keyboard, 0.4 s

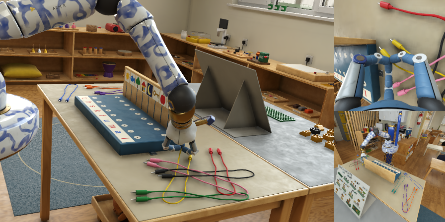R 102 465 1099, 12 80 58, -15 60 -79, 2, tips 0 -7 130, 10 4 133, -9 3 132. Base. Camera 1244, 4 30 95, 99 -12 0

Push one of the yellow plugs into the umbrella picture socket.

> a21 r25 s11 k6 q9 l13 x2
